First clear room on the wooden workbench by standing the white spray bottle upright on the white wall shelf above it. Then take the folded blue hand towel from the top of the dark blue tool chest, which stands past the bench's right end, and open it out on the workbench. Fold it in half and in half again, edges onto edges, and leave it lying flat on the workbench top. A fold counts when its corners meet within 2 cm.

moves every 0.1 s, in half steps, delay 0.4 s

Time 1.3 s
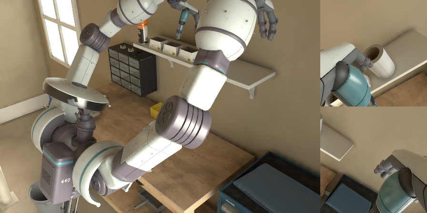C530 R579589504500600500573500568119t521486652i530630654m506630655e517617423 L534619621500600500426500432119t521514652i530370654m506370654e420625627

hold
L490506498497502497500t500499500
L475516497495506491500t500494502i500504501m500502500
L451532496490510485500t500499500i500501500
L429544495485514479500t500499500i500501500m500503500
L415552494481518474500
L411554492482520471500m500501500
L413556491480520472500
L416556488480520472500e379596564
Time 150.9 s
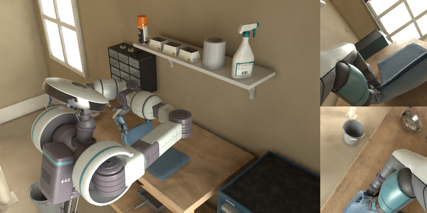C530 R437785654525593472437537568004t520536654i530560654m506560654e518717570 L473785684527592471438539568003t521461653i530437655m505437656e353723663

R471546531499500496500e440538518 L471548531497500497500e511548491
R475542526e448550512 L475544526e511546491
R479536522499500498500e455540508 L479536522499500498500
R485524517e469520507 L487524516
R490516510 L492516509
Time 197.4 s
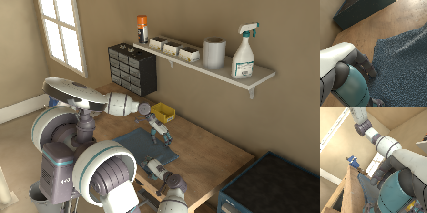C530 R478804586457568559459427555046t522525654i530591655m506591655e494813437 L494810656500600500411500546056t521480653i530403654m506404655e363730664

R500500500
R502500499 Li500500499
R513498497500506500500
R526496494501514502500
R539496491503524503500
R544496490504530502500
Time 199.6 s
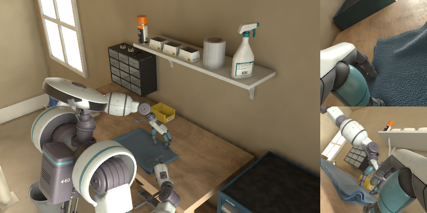C530 R493802583488561578491421561045t522525654i530591655m506591655e470814421 L494809656500600500411500546057t522480653i530404654m506403654e363730664

L491464476500480500500t500499500
L489484468498470501500i500501500
L490492465500464500500
L488496463500462500500
L489496460500462500500
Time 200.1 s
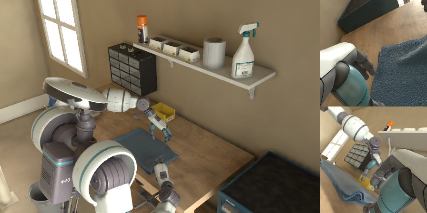C530 R493802583488561578491421561045t522525654i530591655m506591655e470814421 L493800654500600500409500542067t521486653i530398655m506399654e361726664

L486496460500460500500
L487498459499460498500e486500496
L489498460499460498500
L489498460500462500500
L487496462500462500500
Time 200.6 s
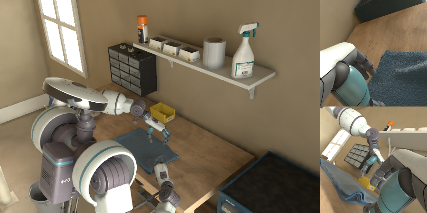C530 R493802583488561578491421561045t522525654i530591655m506591655e470814421 L490798644499600500400499508065t522485653i530399654m506399654e353723663

L487498462500460500500
L490498462500460500500
L490498459500460500500
L489498460500462500500e527516504
L489498460500462500500
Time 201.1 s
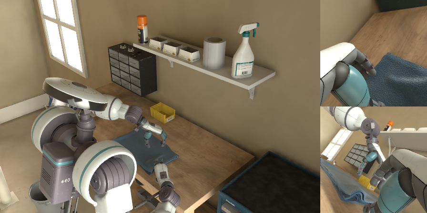C530 R493802583488561578491421561045t522525654i530591655m506591655e470814421 L486797635500600500404500474065t522485653i530399654m506399654e352726663

L490498462498462501500
L489498460498460501500
L489498460501460502500
L489498460501460502500
L490500462501464502500e561526499
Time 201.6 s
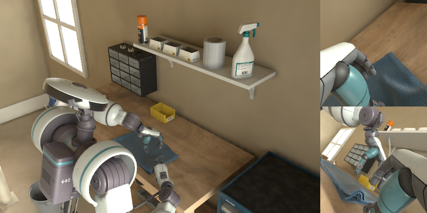C530 R493802583488561578491421561045t522525654i530591655m506591655e470815421 L483796625501600500418500443065t522485653i530399654m506399654e358731663

L491506461500468503500
L497520458500476503500
L505538455500486503500
L510546461
L509544472
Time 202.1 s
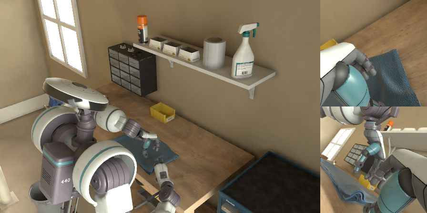C530 R493802583488561578491421561045t522525654i530591655m506591655e470814421 L481796616501600500439501421065t522485653i530399654m506399654e368738663

L504538486e513518494
L501534494e505512496
L500526500e499508496
L499522498e497508497
L500512500
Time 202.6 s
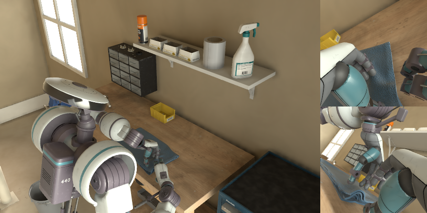C530 R493802583488561578491421561045t522525654i530591655m506591655e470814421 L482805607500600500446500416065t522485653i530399654m506399654e380748660

hold
L500502500
Lm500501500
hold
Lt500498500i500502500m500502500
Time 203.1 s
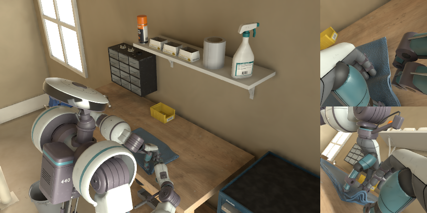C530 R493802583488561578491421561045t522525654i530591655m506591655e470814421 L482810607500600501446500416065t522485653i530400654m506399654e380749660

Lt500495500i500505500m500505500
hold
Lt500495500i500505500m500505500
Lt500496500i500505500m500505500
Lt500496500i500505500
Lt500496500i500505500m500504500
Li500505500m500504500
Lt500496500i500505500m500504500
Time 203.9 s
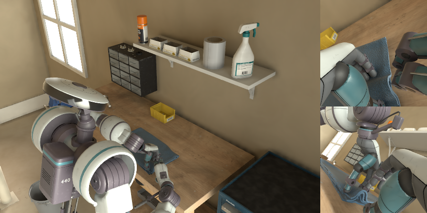C530 R493802583488561578491421561045t522525654i530591655m506591655e470814421 L482810607500600501446501416057t522480653i530404654m506402654e380749660

Li500505500m500504500
Lt500496500i500505500m500504500
Lt500496500i500505500m500505500
Lt500496500i500506500
Lt500496500i500506500m500505500
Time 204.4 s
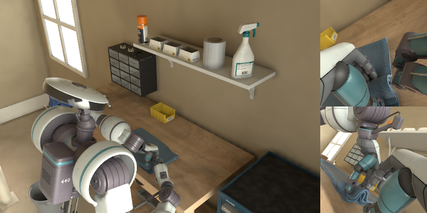C530 R493802583488561578491421561045t522525654i530591655m506591655e470814421 L482810607500600501446501416046t522475653i530411655m506408654e380749660

Lt500495500i500506500m500505500
Li500507500m500505500
Lt500495500i500507499m500505500
Lt500495500i500508499m500505500
Lt500494500i500508499m500505500
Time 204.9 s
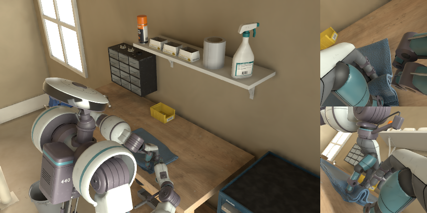C530 R493802583488561578491421561045t522525654i530591655m506591655e470814421 L482810607500600501446501416037t522471653i530416655m506412654e380749660

Lt500494500m500505500
Lt500493499i500507499m500506499
Lt500495499i500502499m500506499
Lt500497499m500506499
Lm500505500
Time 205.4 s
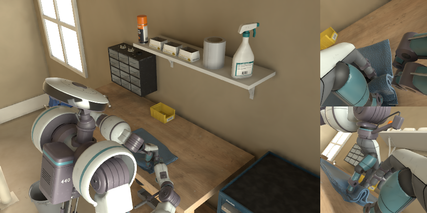C530 R493802583488561578491421561045t522525654i530591655m506591655e470814421 L482810607500600501446501416026t522467654i530423655m506418655e380749660

Lm500502500
Lt500493499i500504499m500501499
Lt501488497i500507498m500503498
Lt501485496i500509497m500505498
hold
hold
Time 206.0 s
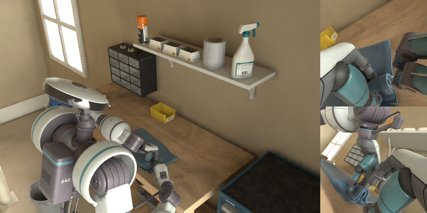C530 R493802583488561578491421561045t522525654i530591655m506591655e470814421 L482810607500600500446500416021t521466654i530425655m506423655e380749660

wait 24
L500496500
L500490500
L500482500
L500476503500502500500
L502466506500508500500
L503460510500516500500
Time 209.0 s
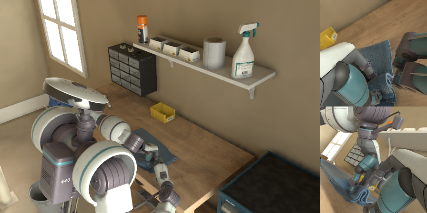C530 R493802583488561578491421561045t522525654i530591655m506591655e470814421 L482809607500600500446500416016t521461653i530426654m506424654e380749660

L503456513500520500500
L503456513498522501500e472456513
L503454513498522501500e473454511
L503456510499520498500e472458510
L502466509499516498500
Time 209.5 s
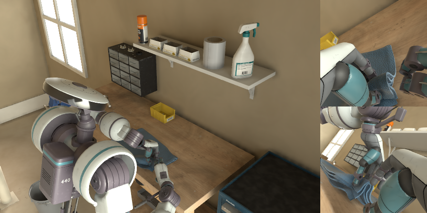C530 R493802583488561578491421561045t522525654i530591655m506591655e470814421 L482802609500600501440500420015t522461653i530426654m506425654e377743662

L501474507500512500500
L501486504
hold
hold
hold
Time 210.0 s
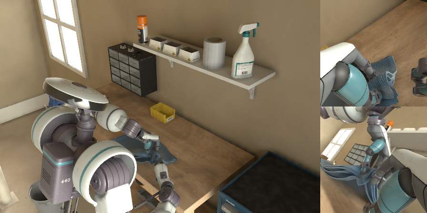C530 R493802583488561578491421561045t522525654i530591655m506591655e470814421 L483792612500600500428500431015t522461653i530426654m506425654e371735664

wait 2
L500500500500502500500
L500500500498502501500
R501500502497500500500 L496502495495504504500m500502499
R504498505497498500500 L491504489492504509500
R508496507496498498500 L485510481487508518500
R510496510494496499500 L480514475480512526500
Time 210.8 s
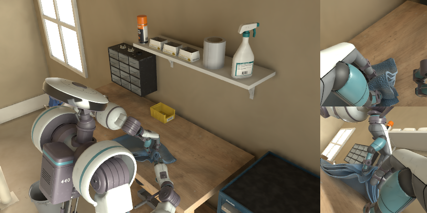C530 R493802583488561578491421561045t522525654i530591655m506591655e470814421 L483791612500600500426500432015t522461653i530426654m506425654e371734664

R510496510494496499500 L477516472477514529500
R510496510494496499500 L476516473477512529500
R509496511493496498500 L476516470477512529500
R509494511493496498500 L476516470477512529500e520496502
R512494511493496498500 L475518469480512526500e520498502
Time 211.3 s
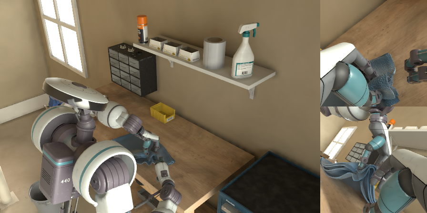C530 R494802584487564576489423563045t522525654i530591655m506591655e473815423 L480792608488599492424486437015t522461653i530427654m506425654e372733664

R510496510494496499500 L473520470484510521500e514504499
R510496510494496499500 L471522467488508517500e512510498
R509496511493496498500 L470522465490506516500
R510494512493496498500 L470522465491506515500
R510494510494496499500 L471522467493506513500
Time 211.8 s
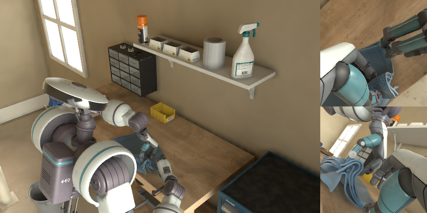C530 R497801586486568572486427566045t522525654i530591655m506591655e479815428 L472796600463590476425456451014t522461653i530427654m506425654e376733665

R510494510494498499500 L471522467492506512500
R509496508494498499500 L471522467492506512500
R508496509496498498500 L477516475493506511500
R505498506496498498500 L485512481496504508500
R503500503497498500500
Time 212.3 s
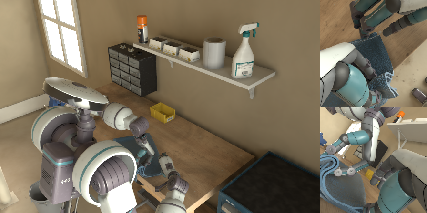C530 R499800589484572568483430570045t522525654i530591655m506591655e486815433 L464801592450582472429443459014t522461653i530427654m506425654e378736664

L497502497498500501500
hold
hold
hold
hold
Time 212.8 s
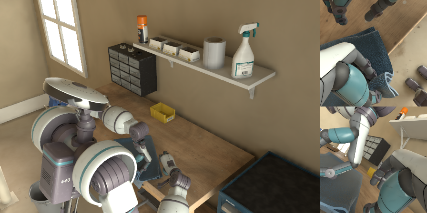C530 R501799591483575564481433572045t522525654i530591655m506591655e490815436 L459805586443577470432436464014t522461653i530427654m506425654e380739663

hold
hold
hold
hold
hold
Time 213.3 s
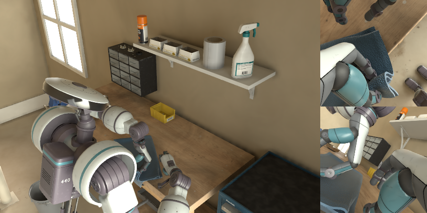C530 R501799591483574565481433572045t522525654i530591655m506591655e490815436 L459805586443577470432436465014t522461653i530427654m506425654e379739663

hold
hold
hold
hold
hold
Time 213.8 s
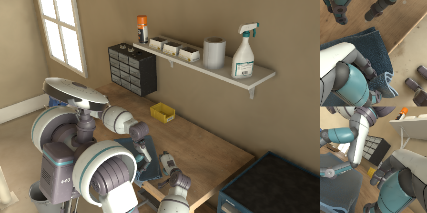C530 R501799591483574565481433572045t522525654i530591655m506591655e490815436 L459805586443577470432436465014t522461653i530427654m506425654e379739663

hold
hold
hold
hold
hold
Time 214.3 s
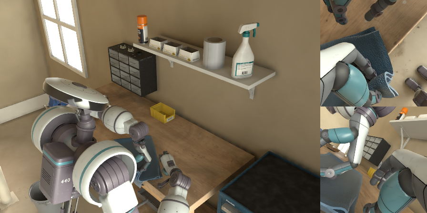C530 R501799591483574565481433572045t522525654i530591655m506591655e490815436 L459805586443577470432436465014t522461653i530427654m506425654e379739663

hold
hold
hold
hold
hold
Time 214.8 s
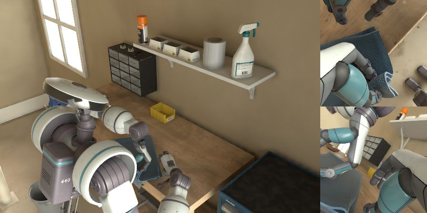C530 R501799591483574565481433572045t522525654i530591655m506591655e490815436 L459805586443577470432436465014t522461653i530427654m506425654e379739663

hold
R497500500
R492500499500508500500
R483500498500516500500
R472502497500524500500
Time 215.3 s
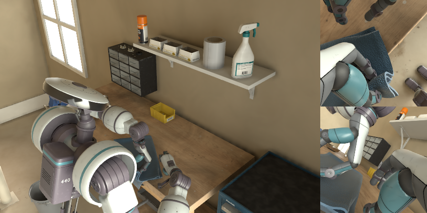C530 R501799591483574565481433572045t522525654i530591655m506591655e490815436 L459805586443577470432436465014t522461653i530427654m506425654e379739663

R465502495500530500500
R462502495502534499500
R465502495502534499500
R472506497500528500500
R483512498500518500500e420502503
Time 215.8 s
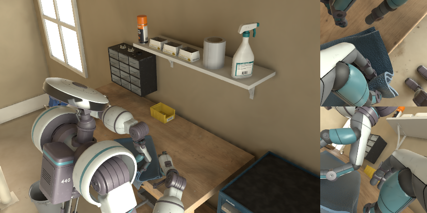C530 R498799590489575566488433574045t522525654i530591655m506591655e481817436 L459805586443577470432436465014t522461653i530427654m506425654e379739663

R492516499499508498500e478496489
R499520498e512494480
R500518500e515496483
R500514500e507498489
R500508500t499500499e502500493
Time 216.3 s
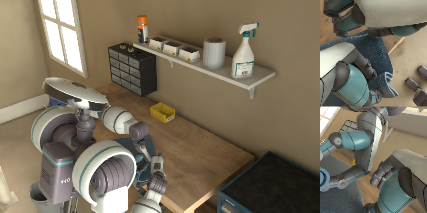C530 R491801590506574567507433574045t522525654i530591655m506591655e449821437 L458805586443577470432436465014t522461653i530427654m506425654e379739663

Re500500497
Rt499498500
Rt499497500
hold
Rt499497500
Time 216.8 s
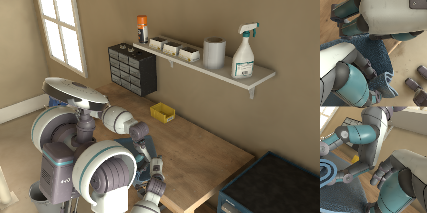C530 R491805589506575566507433574043t522527653i530591655m506591655e451821435 L458805586443577470432436465014t522461653i530427654m506425654e379739663

hold
Rt499497501 Lt500492498i500504499m500500499
R500502500t498497501 Lt500503500i500493501m500491501
Rt498496501 L499498498t499515501i500481501m500483501
R500504500 L496498498t499518500i500479500m500482500
